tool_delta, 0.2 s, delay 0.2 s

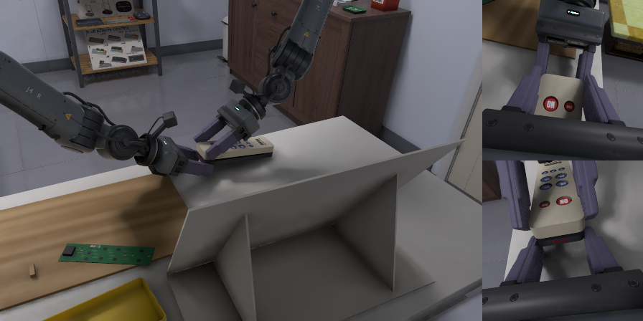R -76 536 798, 76 49 42, 49 0 -87, 55. L -64 494 805, -75 51 -42, -49 0 87, 55. Base. Camera 1316, 2 55 83, 100 -3 0

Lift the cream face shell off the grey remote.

R497500500500500500490 L504500497500500500490 B500500500
